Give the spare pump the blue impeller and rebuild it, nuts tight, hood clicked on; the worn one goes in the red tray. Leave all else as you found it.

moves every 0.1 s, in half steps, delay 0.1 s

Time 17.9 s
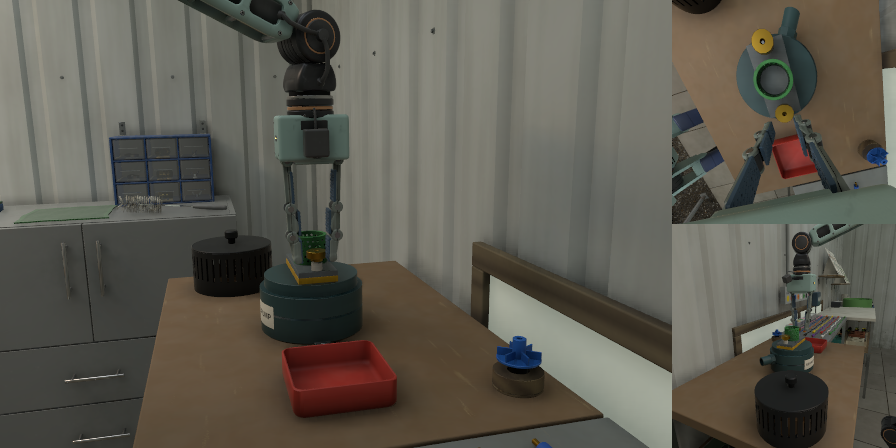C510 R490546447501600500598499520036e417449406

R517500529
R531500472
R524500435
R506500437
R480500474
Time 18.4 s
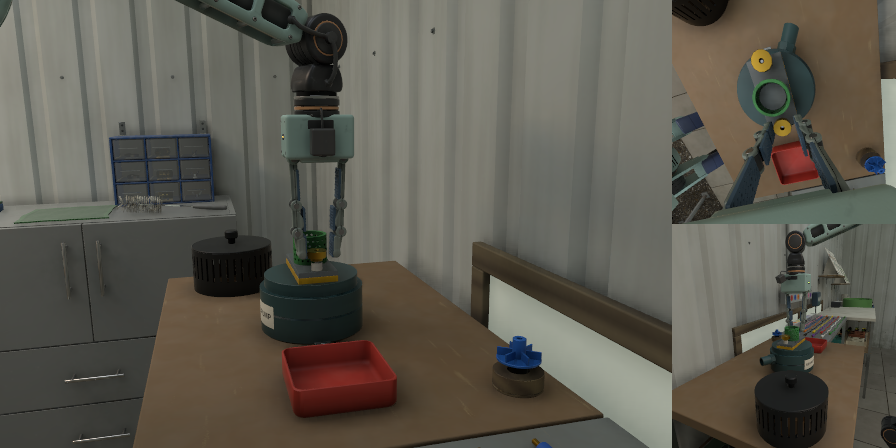C510 R492546446499600500598501521034e419450404

R469500528
R479498565
R496498567
R518500528
R531500472
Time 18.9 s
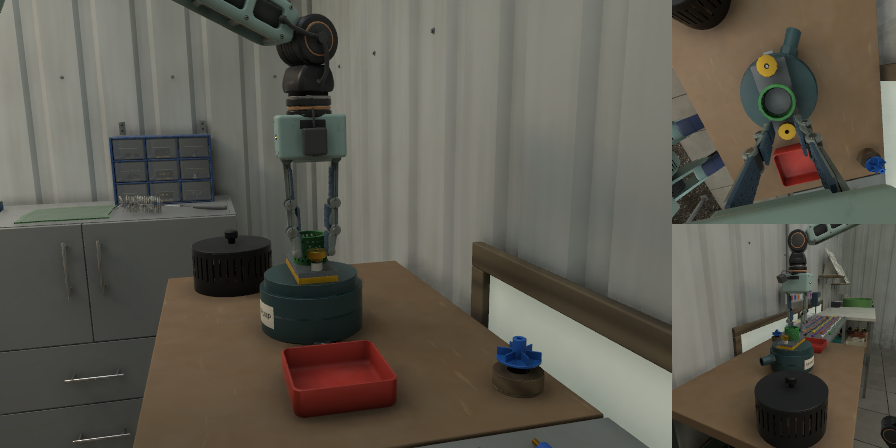C510 R490545454500600500598500521034e420452408

R524500435
R506500437
R480500474
R467500530
R479500565
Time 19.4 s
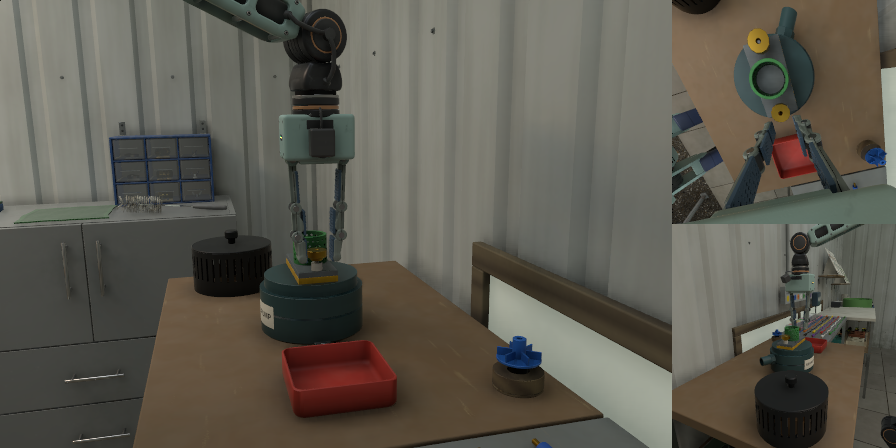C510 R490546444500600500598500520035e417449404

R496500567
R517500529
R531500472
R524500435
R504500439
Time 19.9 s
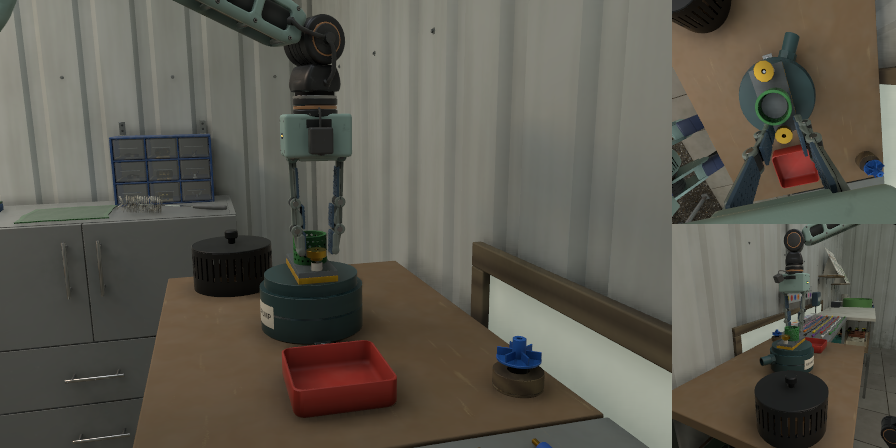C510 R492545450499600500598501521035e420451405

R479500478
R465500530
R479498562
R496502561
R519500523
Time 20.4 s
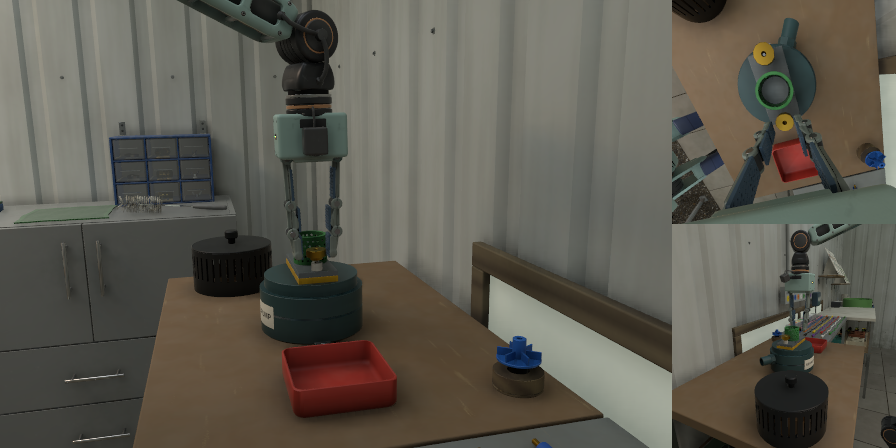C510 R489545452501600500598499521035e418450407

R533500470
R523502440
R508500453
R486500495
R480500522
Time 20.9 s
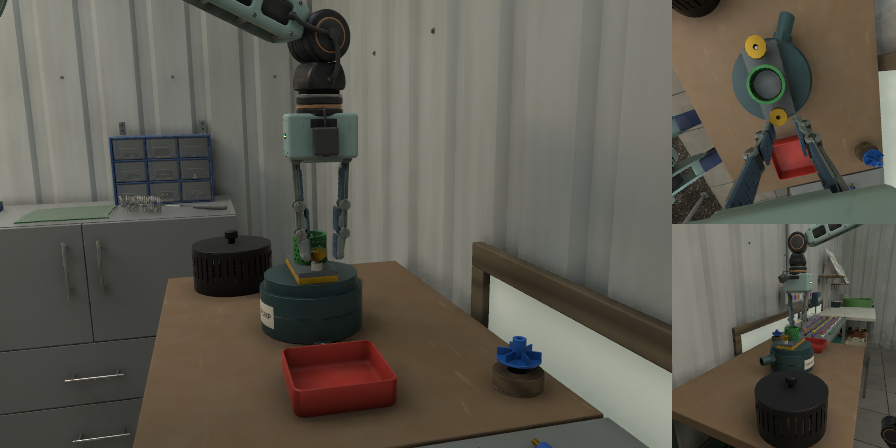C510 R492545446499600500598501521034e418450404

R494500524
R502502515
hold
R500498500
hold
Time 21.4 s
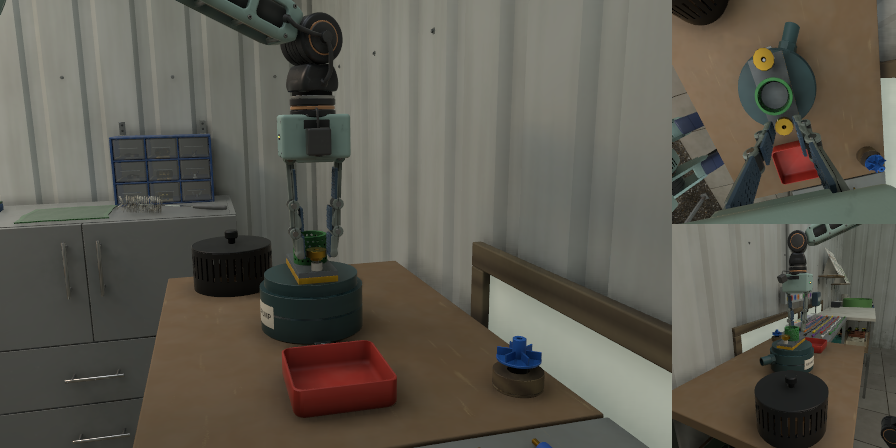C510 R491545450500600500598500521034e419450406

hold
R500500503
R500500503500500500488
hold
hold
R500498500
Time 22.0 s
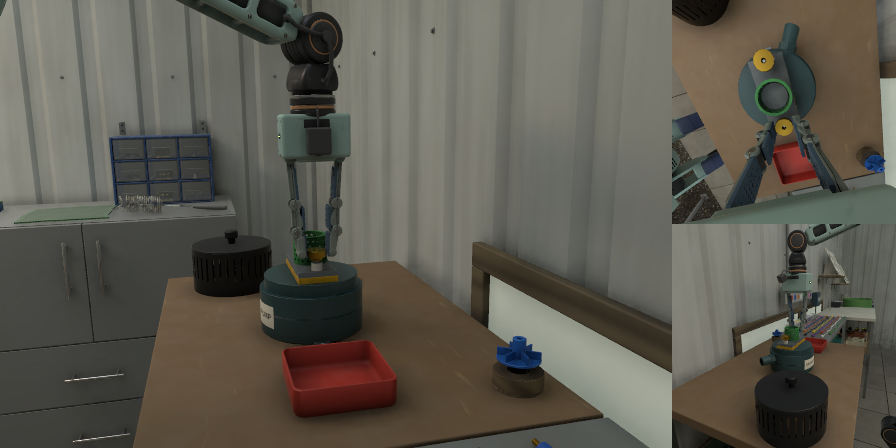C510 R491545450500600500598500521028e419451406

R500498500500494500500
R500498500500464500500
R500500500500438500500
R500496500500442500500
R500492500500462500500
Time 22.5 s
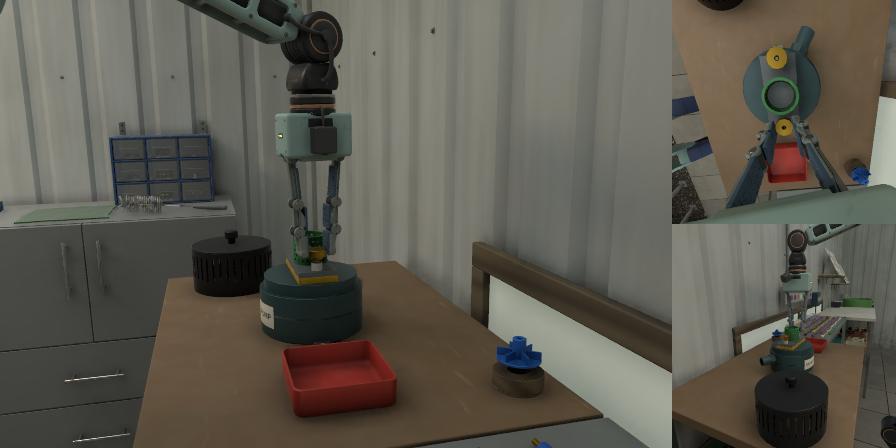C510 R491545450500600500587500549028e420451404

hold
R500498500500496500500
R500500500
hold
R500496500
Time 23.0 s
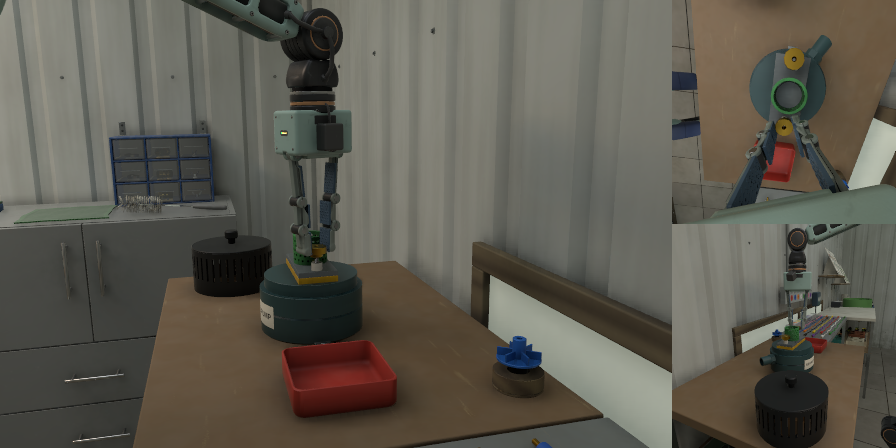C510 R491544450500600500581500559028e420451404

R500480500
R499462499
R491462492500502500500
R479480484500506500500
R462516468500514500500
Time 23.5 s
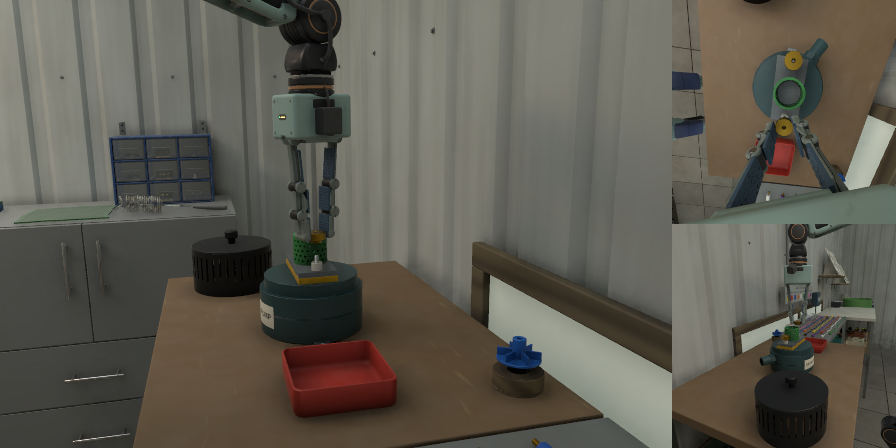C510 R490538449500600500581500558028e416448402

R446546453500520500500
R440560445500522500500
R440562445499520501500
R438564446499520501500
R440566447500522500500
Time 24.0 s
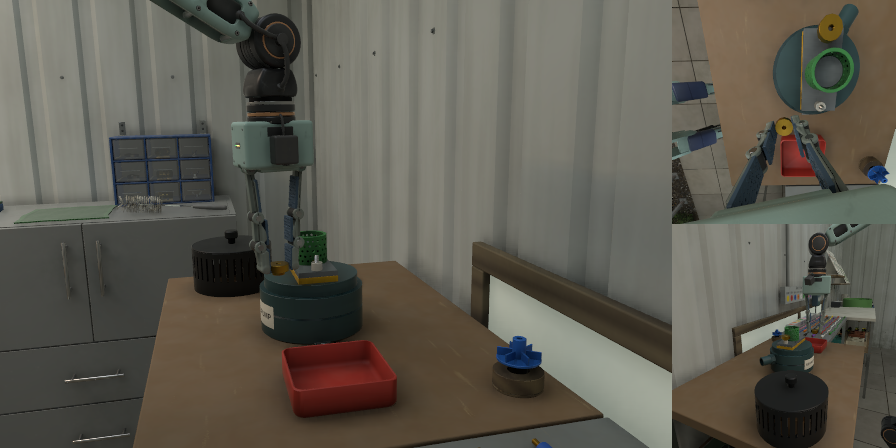C510 R475551436500600500590500543028e405441397

R449568456500522500500
R463570466499518501500
R478564480499514501500
R488552492500510500500
R496538496500508500500e518508513
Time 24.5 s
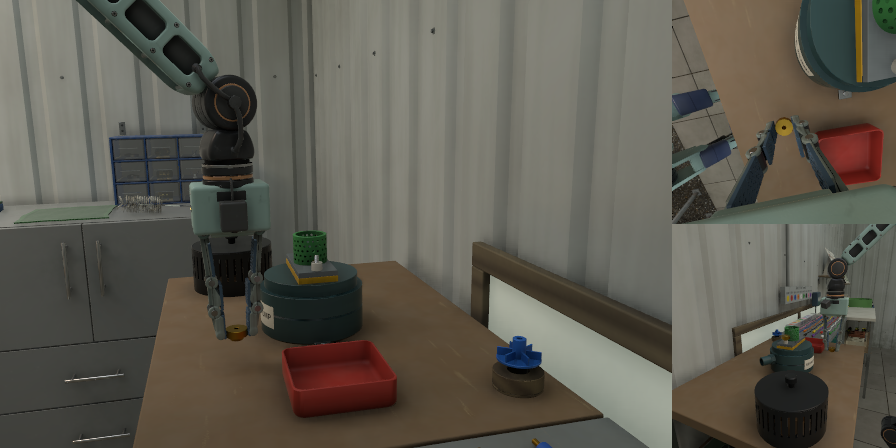C510 R464569427500600500596500527028e405442397

R497530497
R500522500500502500500
R501514501
R501508501
R500502500
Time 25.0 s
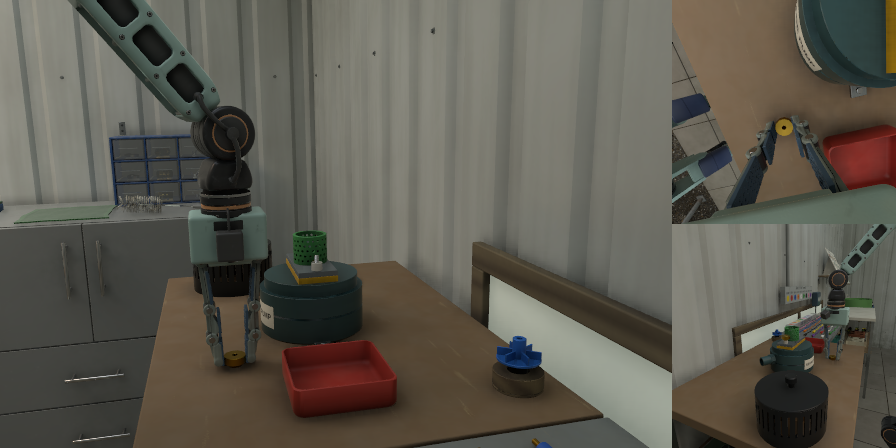C510 R464576427500600500597500523028e409443398

hold
hold
R500502500500500500515
hold
hold
hold
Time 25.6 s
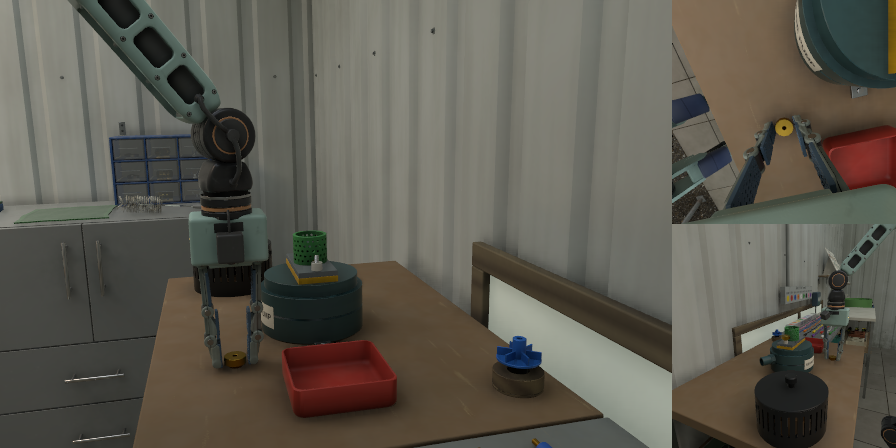C510 R464576427500600500597500523043e409443399

R500486500
R500464500500502500500
R502438504500508500500
R505416515500514500500
R511408529500520500500
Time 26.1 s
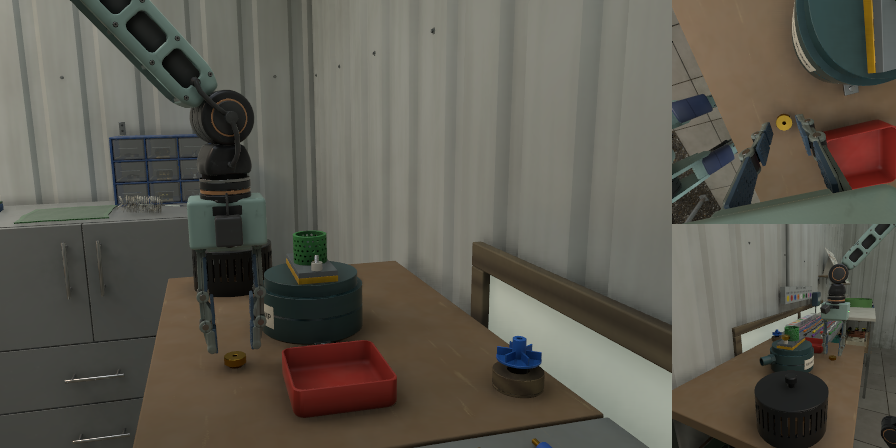C510 R464566427500600500598500519043e401440397

R520410546500522500500
R528420561499522501500
R532432575499522501500
R535442583501524501500
R538448586501524501500
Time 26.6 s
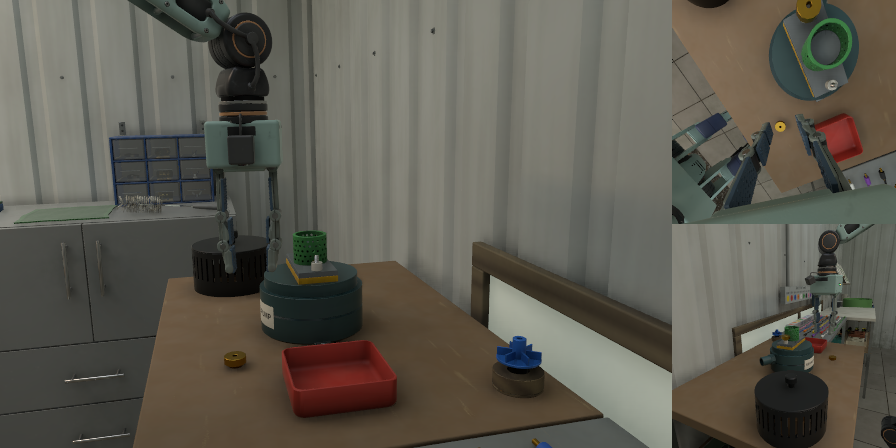C510 R471544443500600500600500499043e402441401

R539452587500522500500
R539454590500522500500
R538456586501522499500
R538460583501520499500
R530488568500518500500
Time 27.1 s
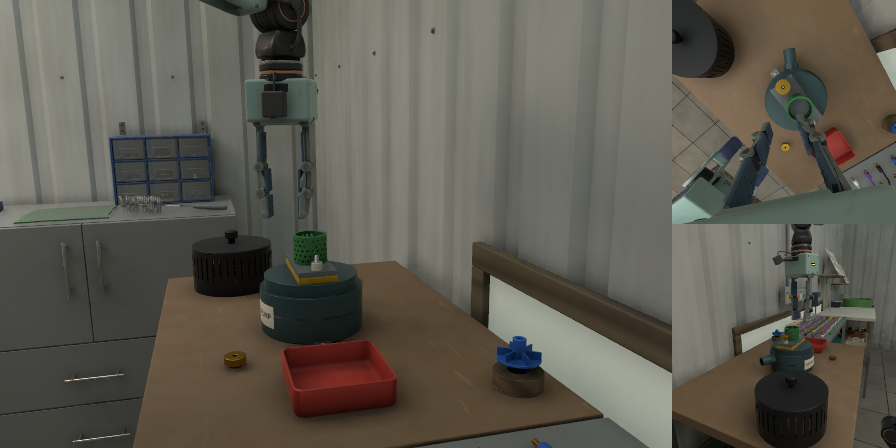C510 R481531466500600500598500478043e414450414

R522530550500518500500
R514556529501514499500
R506558511501508499500
R501540501501504499500
R500520500
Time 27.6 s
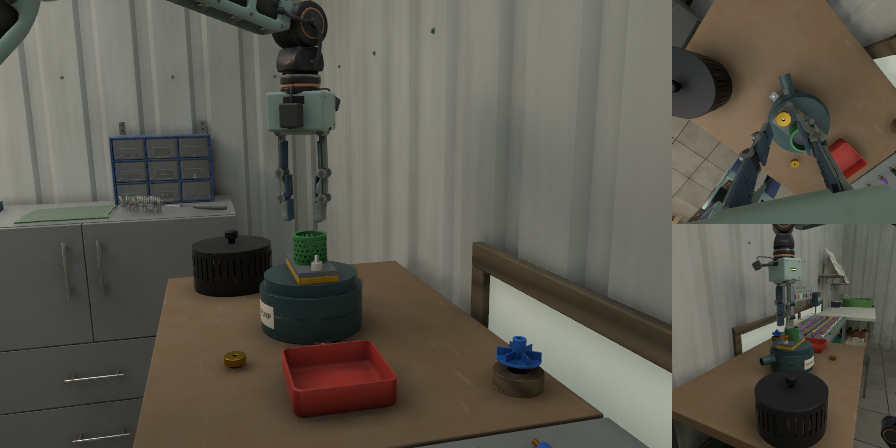C510 R485539475500600499594500467043e419455420

hold
hold
R499508499
R497518497
R499520499
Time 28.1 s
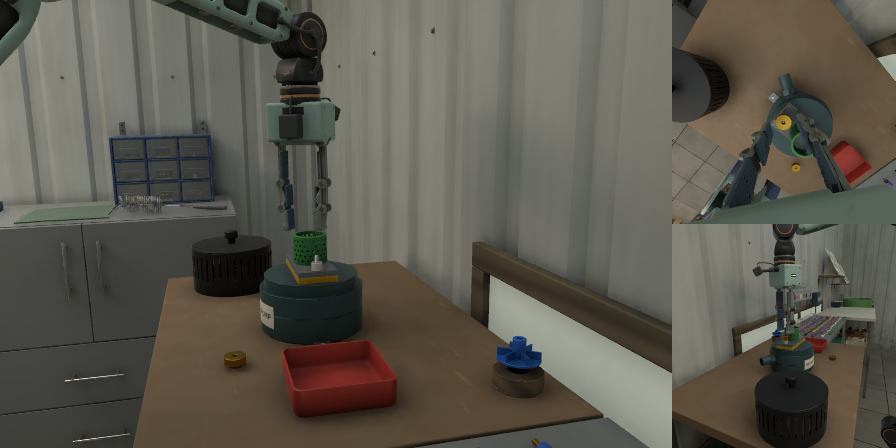C510 R485542475500600500594500466043e419455419

R500518500
R500516500
R500512500
R500506500
hold
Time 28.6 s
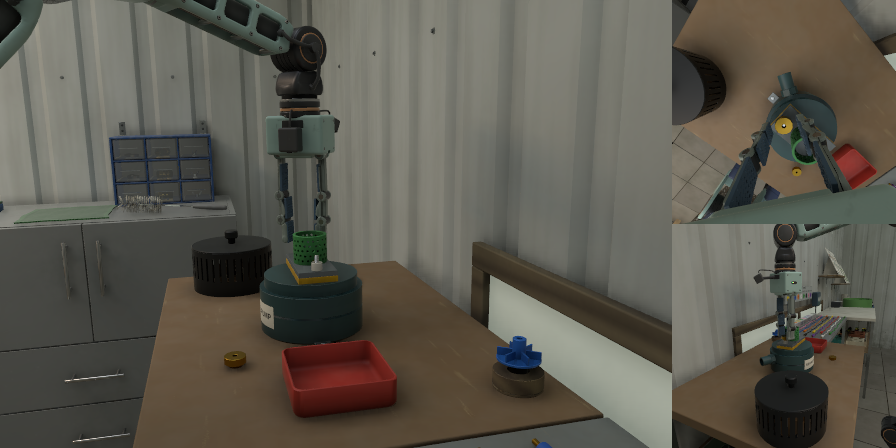C510 R485546475500600500594500466043e419456420

hold
R500500500500500500460
R500500500500500500460
R500500500500500500460
hold
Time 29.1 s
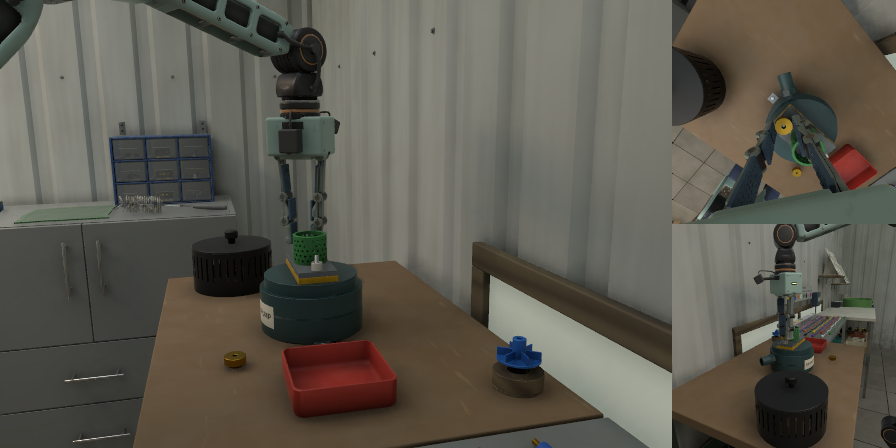C510 R485546475500600500594500466029e419456420

hold
hold
R500500500500484500500
R500500500500454500500
R500500500500432500500
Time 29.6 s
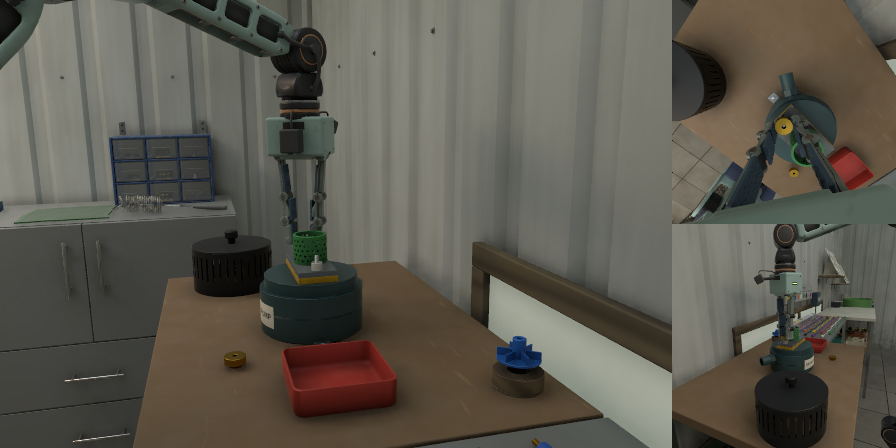C510 R485546475500600500598500481027e420456419

R500498500500426500500
R500498500500426500500
R500498500500426500500
R500498500500442500500
R500498500500472500500
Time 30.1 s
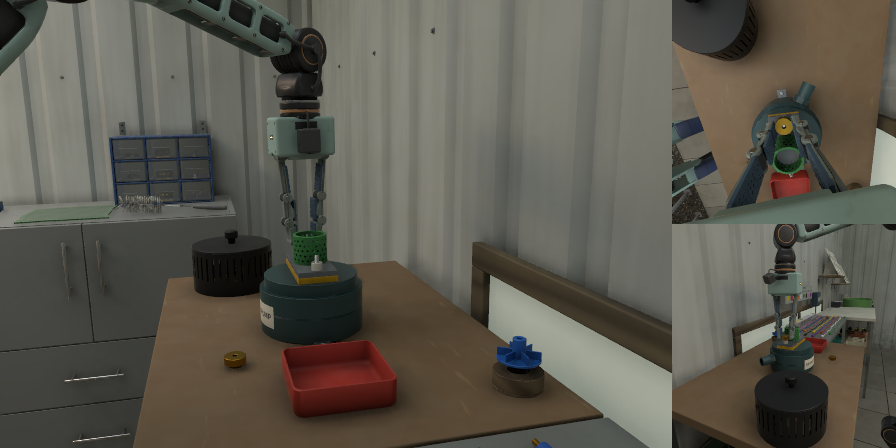C510 R485546475500600500590500544027e422456416

hold
hold
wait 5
R499498499500500500510
R499498499500500500507
hold
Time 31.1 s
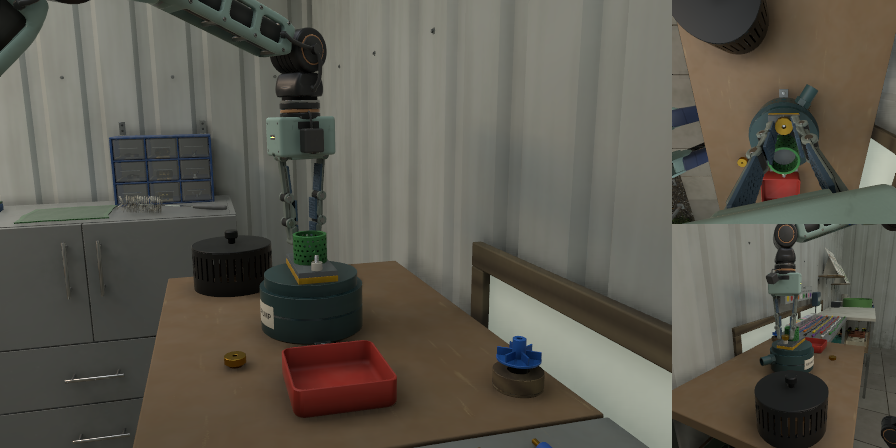C510 R485546475500600500588500547033e422456416

R500500500
R495500512500508500500
R484500532500524500500
R490500537500534500500
R514500523500536500500
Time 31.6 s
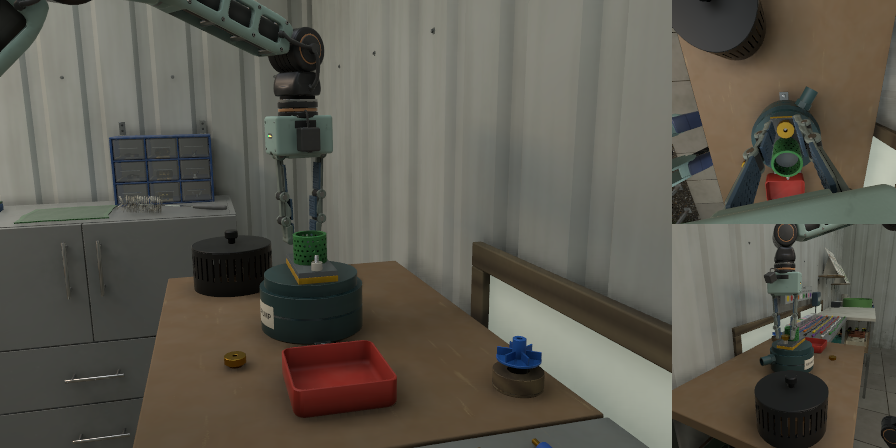C510 R483546479500600500593500537034e422457419

R529500489501528501500
R526500448501514501500
R513500430
R493500448
R473500500
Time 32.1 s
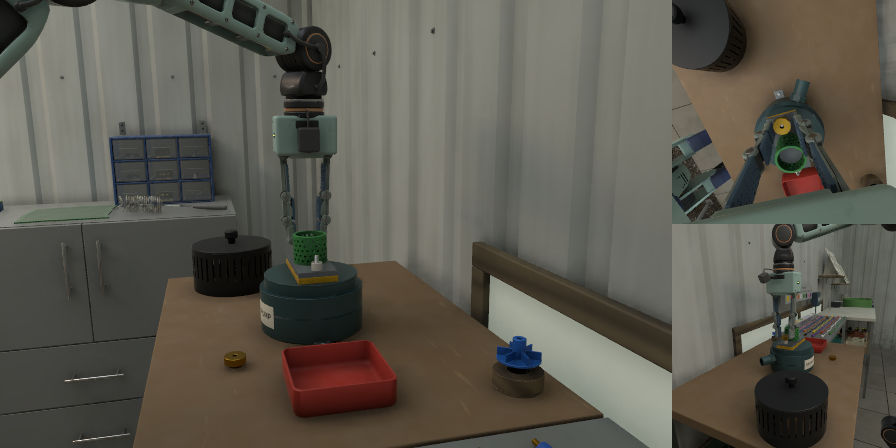C510 R486546472499600501598500520034e421455415

R468498552499498499500
R482498567
R505500548
R525500499
R532502448
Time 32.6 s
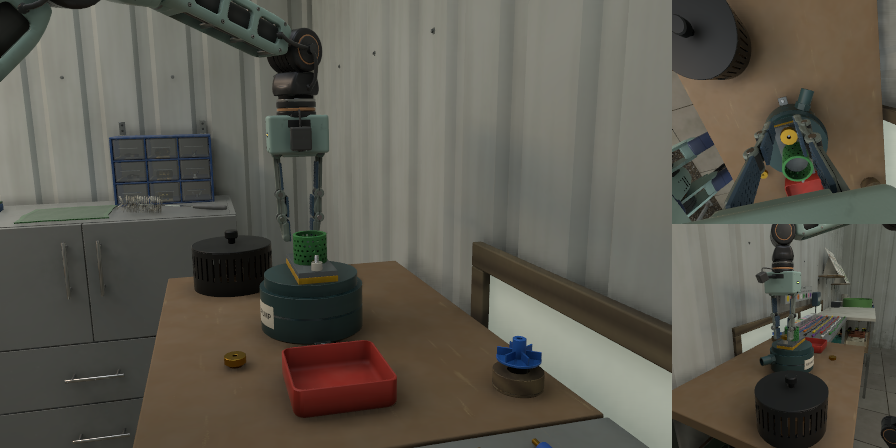C510 R485546481500600500598500521034e423459420

R511500434
R491500451
R472500501
R468498552
R482498570
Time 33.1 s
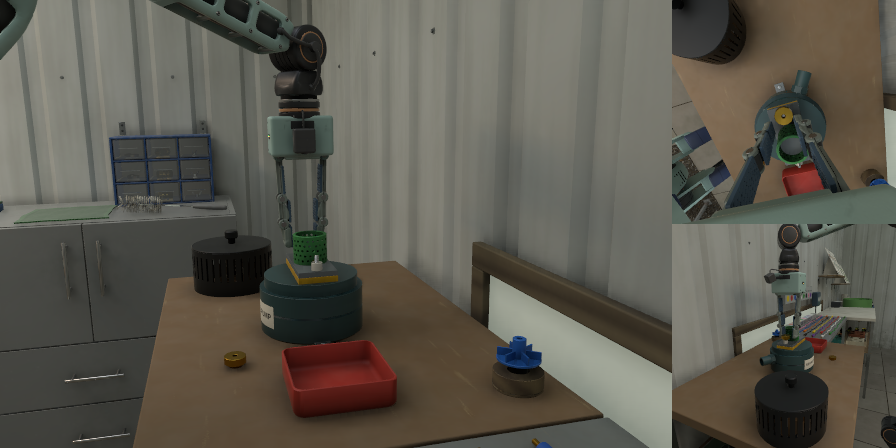C510 R485546472501600500598499520035e420455416

R505498548
R527498500
R533500449
R511500434
R492500449
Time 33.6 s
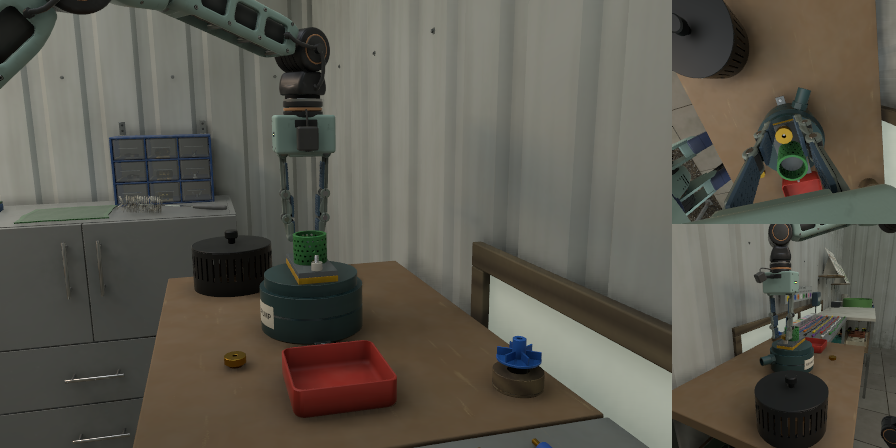C510 R486546475499600500598501521035e422456416

R473500500
R468498552
R482498570
R505500548
R527500500
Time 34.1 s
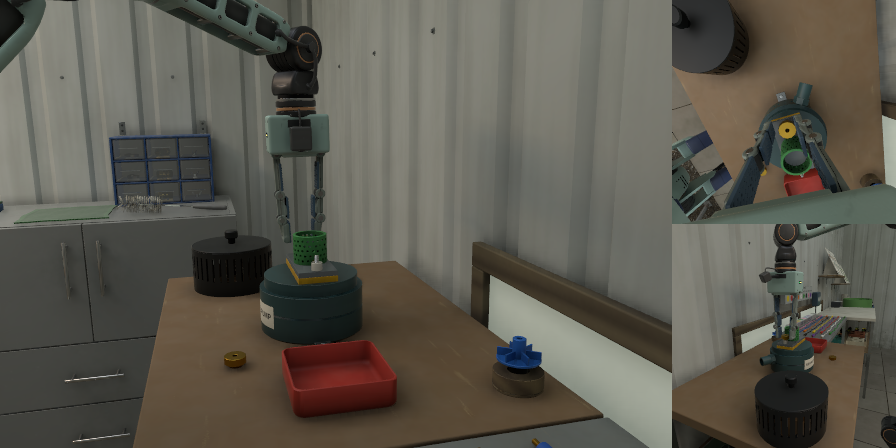C510 R483545480500600500598500521034e422458420

R533502449
R513500433
R492498449
R472500501
R467498554
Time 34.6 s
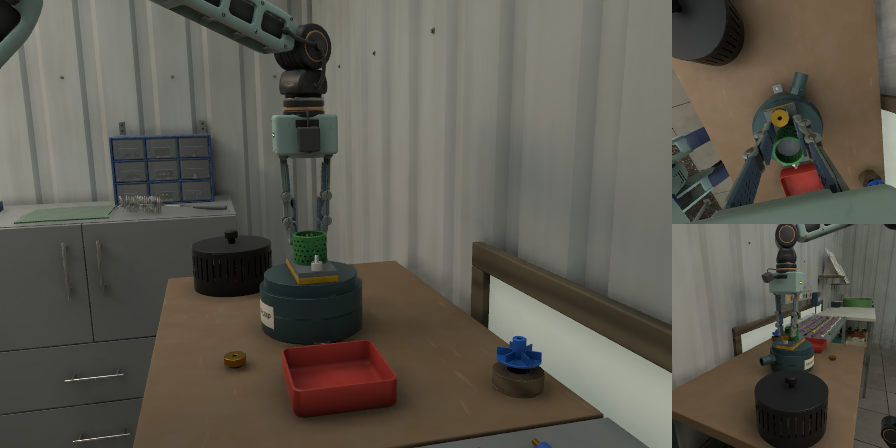C510 R485546471500600500598500521035e420454414

R482498570
R505500548
R528500499
R532502448
R511500434
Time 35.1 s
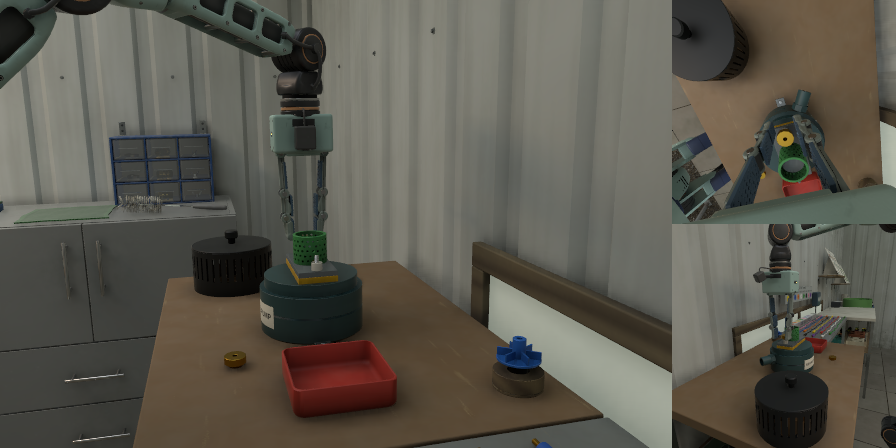C510 R485545480499600500598501521035e423458418

R492500449
R472500501
R468498552
R482498570
R504498549
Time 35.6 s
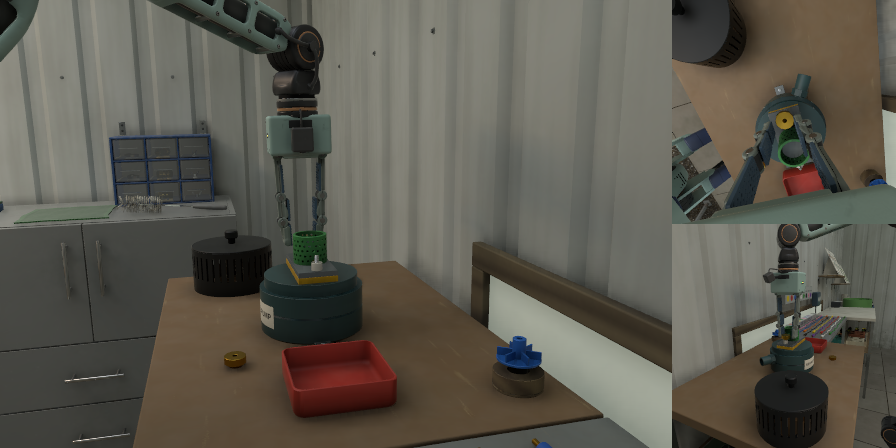C510 R484546477501600500598499520035e421456418

R524498500
R533500449
R511500434
R491500451
R472502501
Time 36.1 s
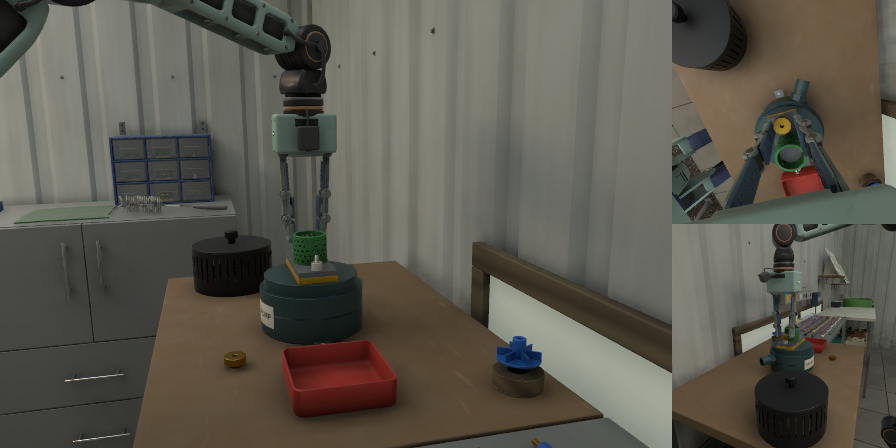C510 R486545471500600500598500521034e421455414

R468500552
R482500567
R505500551
R527500500
R533502449
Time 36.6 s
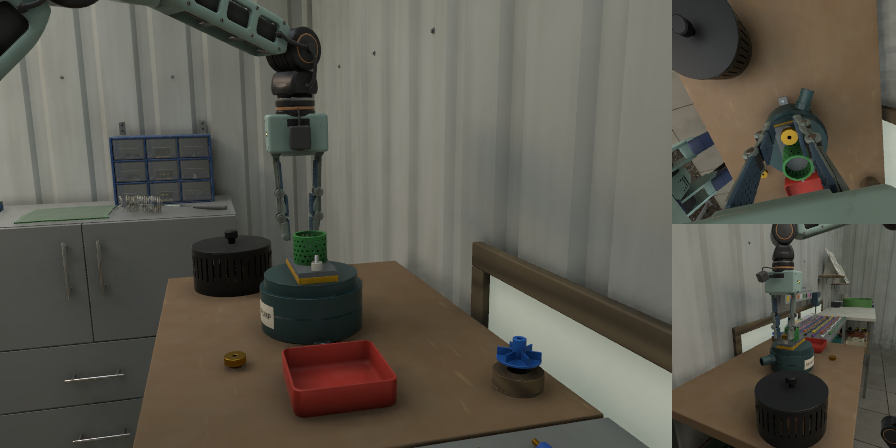C510 R485545481500600500598500521034e423459420

R511500434
R492500449
R472500501
R468498552
R482498570
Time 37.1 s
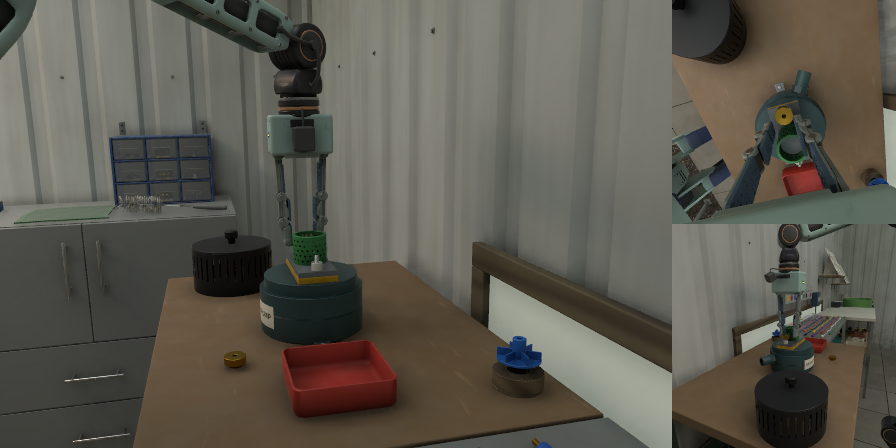C510 R484545472501600500598499520035e420455416

R504500549
R526500502
R533500449
R513500433
R491500451
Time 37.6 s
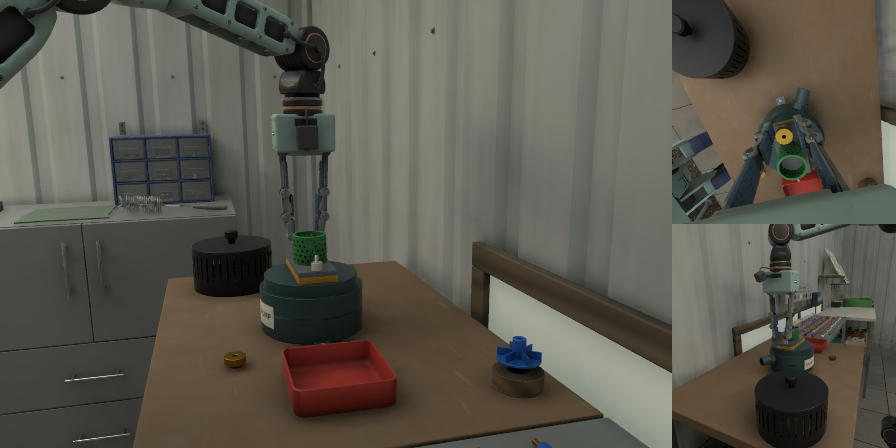C510 R486545475499600500598501521035e423457416

R472500504
R468498552
R480500560
R504502528
R518500489
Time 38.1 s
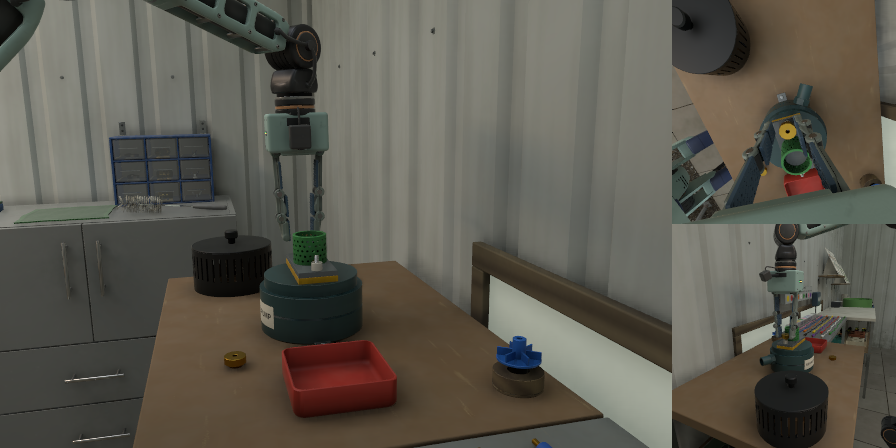C510 R483545480500600500598500521034e422457419

R514500472
R499500480
R497500492
hold
R500500500
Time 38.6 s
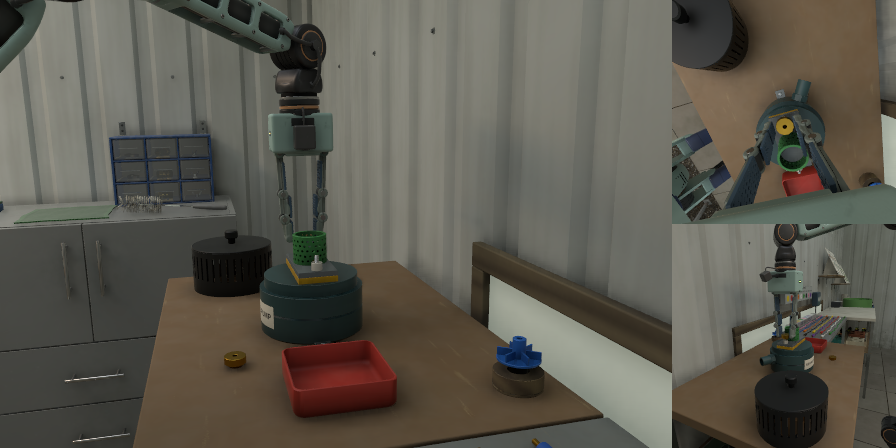C510 R485545475500600500598500521034e422456416

hold
hold
R503500500
R503500500500500500488
hold
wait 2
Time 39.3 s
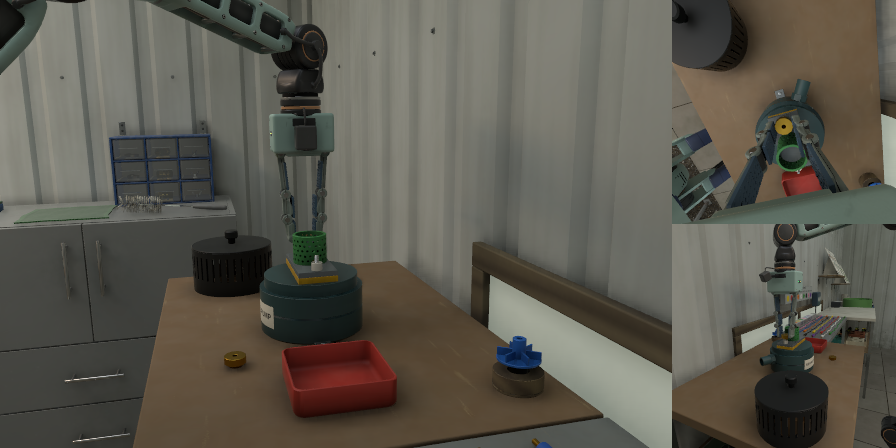C510 R485545475500600500598500521027e422456417

hold
hold
R501500499500482500500
R501500499500448500500
R500498500500436500500
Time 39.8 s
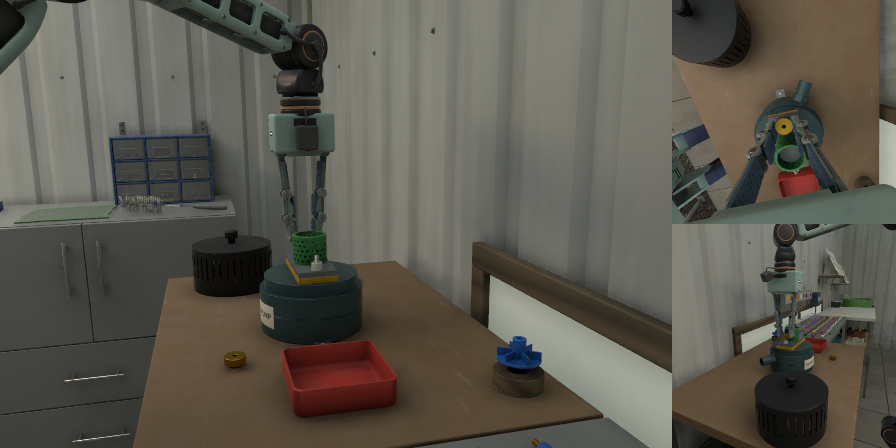C510 R485545475500600500592500538027e423457416

R500494500500452500500
R500492500500474500500
hold
R500500500500498500500
hold
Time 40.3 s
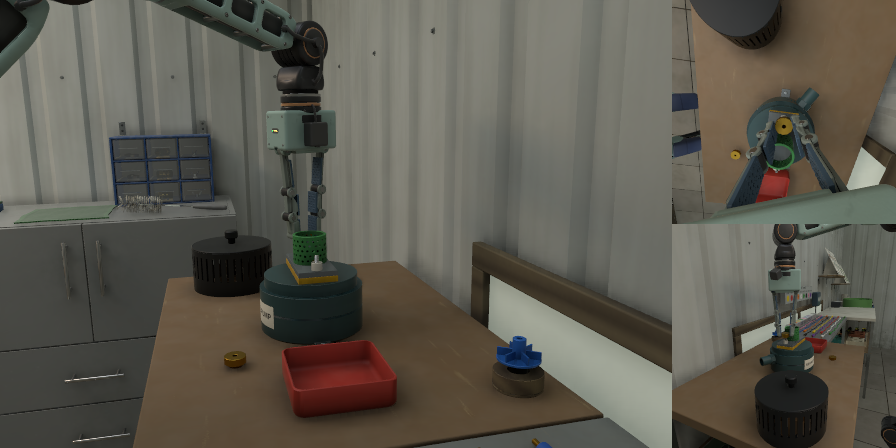C510 R485544475500600500581500559027e424457415

hold
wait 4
R500482500
R499464501
R493462505500502500500
R486478512500506500500
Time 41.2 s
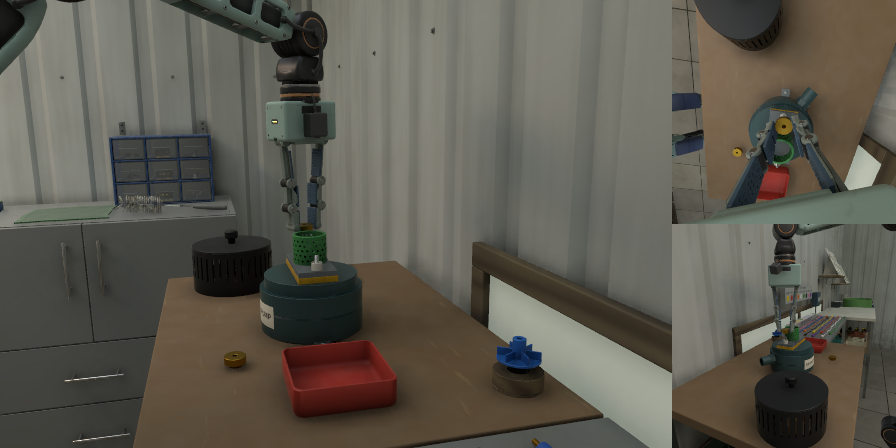C510 R485538475500600500581500558027e422456414

R471512525500512500500
R455544537500518500500
R445564545500522500500
R441568546500522500500
R444570544500522500500
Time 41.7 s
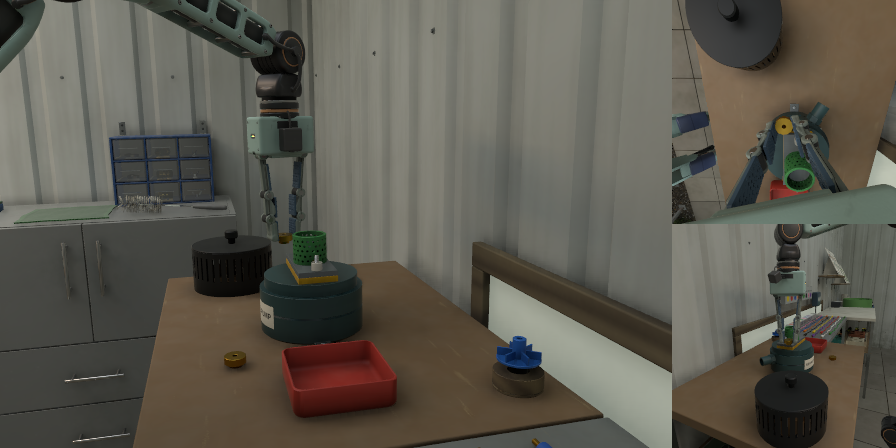C510 R473550485500600500590500544027e419456420

R448572542500522500500
R460572534500520500500
R473568524500518500500
R485560511503516500500
R493548505503512500500
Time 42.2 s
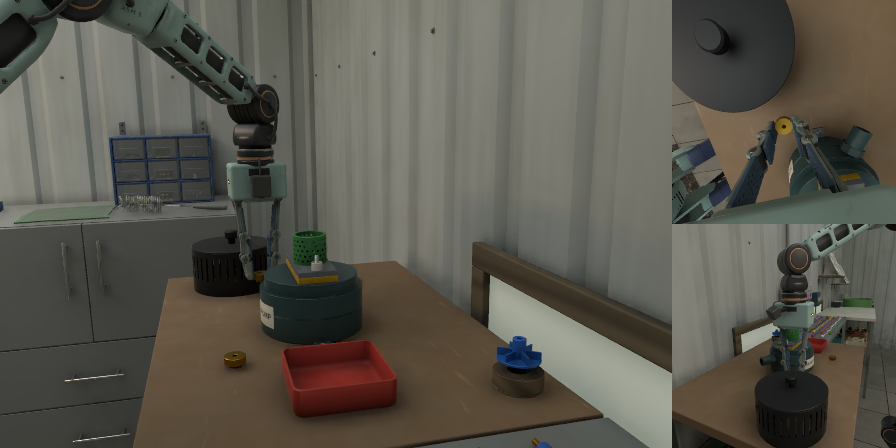C510 R463569493500600500596500527027e419460428

R496534502500506500500
R499526501500504500500
R500520500500502500500
R501514499
hold
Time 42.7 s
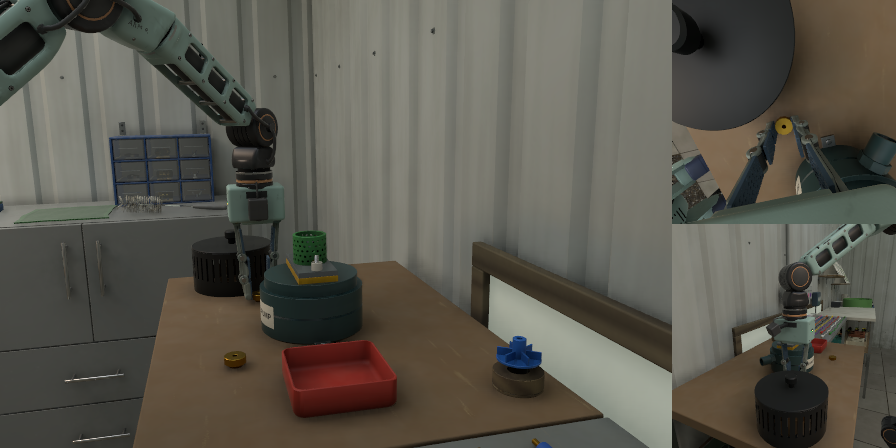C510 R463575493500600500597500524027e421462429

R500504500
hold
hold
R500500500
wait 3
R500500500500500500516
hold
hold
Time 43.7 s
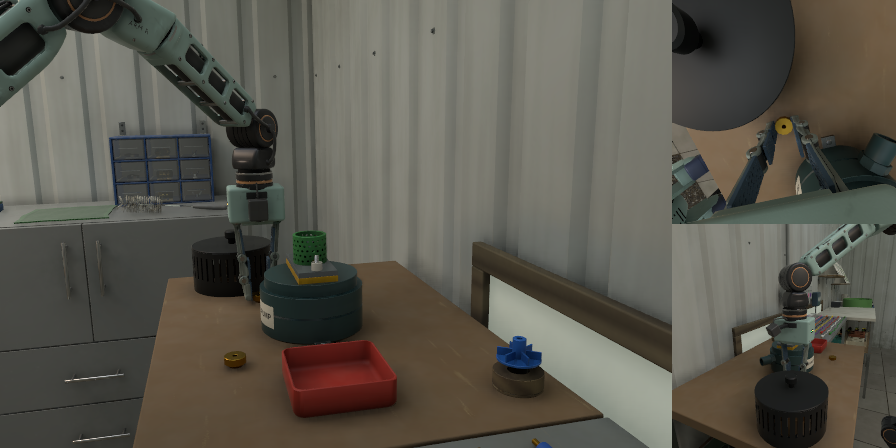C510 R463575493500600500597500524035e421462429

hold
R500494500
R500478500
R504456496
R512432490
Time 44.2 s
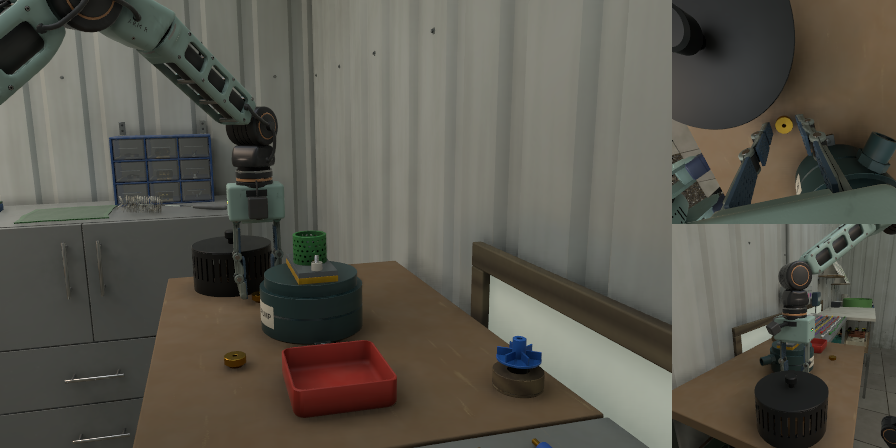C510 R463572493500600500597500524043e419460428

R523416481500502500500
R534414474
R542420466499502501487
R548424463
R551430460
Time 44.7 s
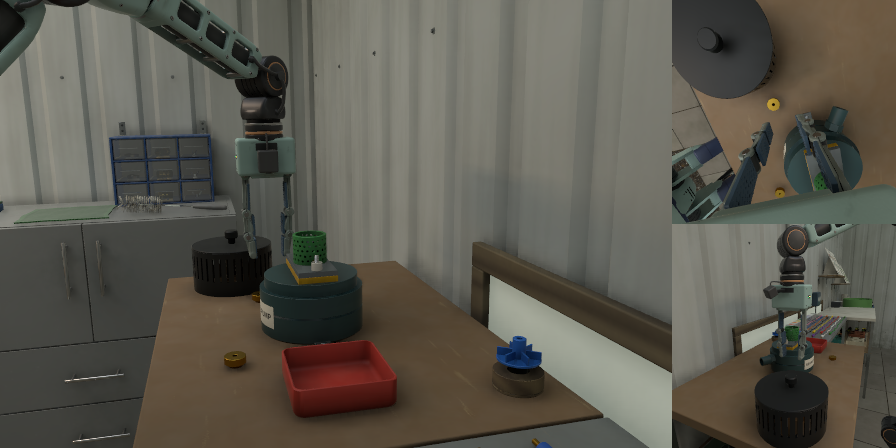C510 R471550486500600500598500522035e418455421

R553438457500502500500
R552456458
R542488466
R529518478
R514534488
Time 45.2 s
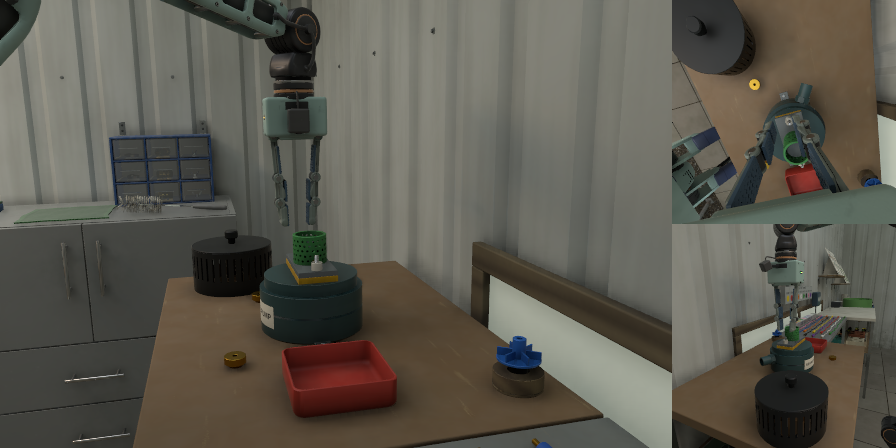C510 R484540476500600500598500521030e421456416

R504534496
R500520500
R500506500
hold
hold
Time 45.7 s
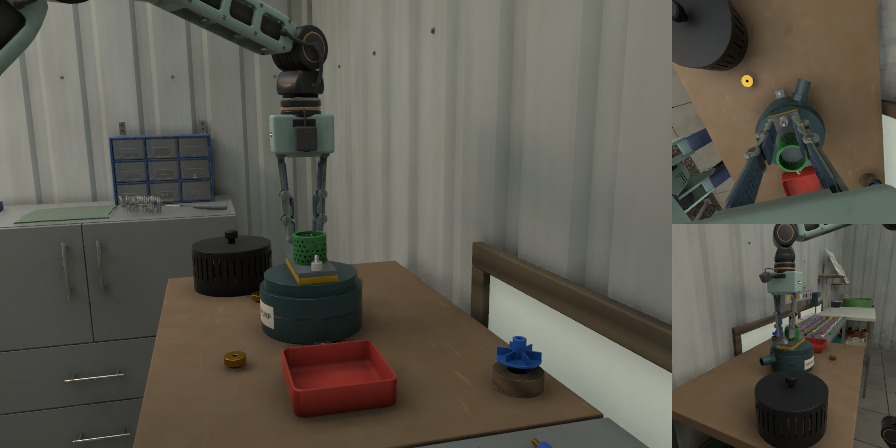C510 R485545475500600500598500521030e422456417

R500510500
R500522500
R500524500
R500518500
hold
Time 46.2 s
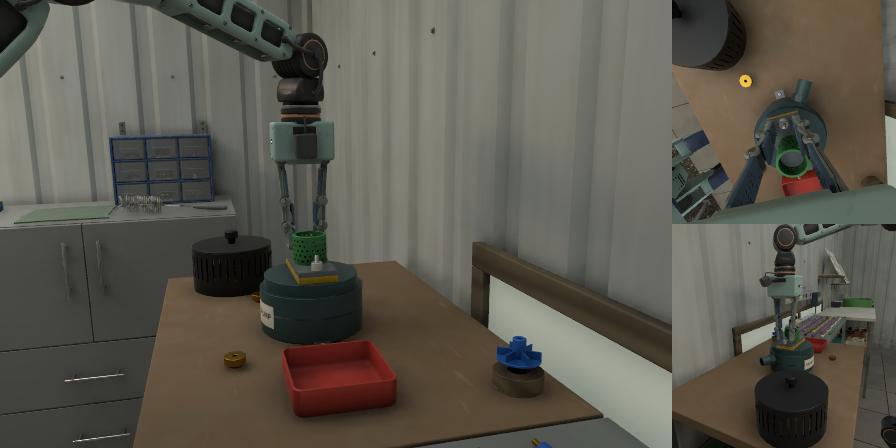C510 R485549475500600500598500521030e423457417

R500504500
hold
R500500500500500500480
hold
hold
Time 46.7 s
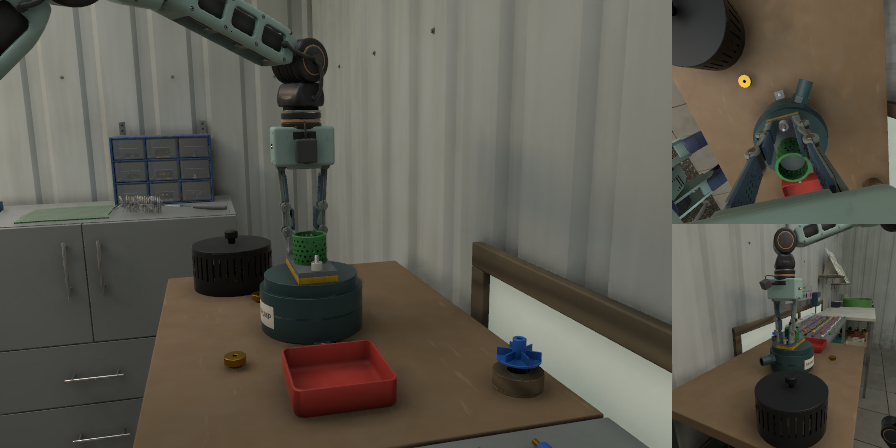C510 R485550475500600500598500521024e423457417

hold
hold
hold
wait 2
R499480499
R499458499
